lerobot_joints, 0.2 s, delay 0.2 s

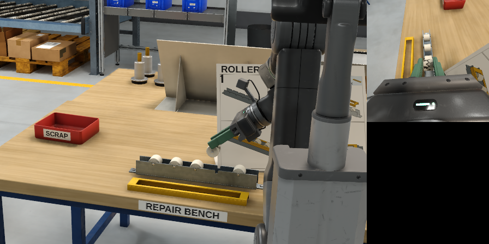R joints 1 18 92 56 68 81, 488 125 963, 18 77 -62, 97 -23 0, 26. Torso joints 318. Base. Camera -957 193 1520, 94 1 -33, 2 -100 3
{"j1.pos": 1.2, "j2.pos": 18.1, "j3.pos": 92.1, "j4.pos": 55.8, "j5.pos": 68.4, "j6.pos": 80.9, "grip.pos": 23, "t1.pos": 318.1, "forward.pos": 0.0, "left.pos": 0.0, "turn_left.pos": 0.0}

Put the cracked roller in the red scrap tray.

{"j1.pos": -12.4, "j2.pos": 19.3, "j3.pos": 87.6, "j4.pos": 54.7, "j5.pos": 56.4, "j6.pos": 94.9, "grip.pos": 0, "t1.pos": 318.0, "forward.pos": -0.2, "left.pos": 0.0, "turn_left.pos": 0.0}
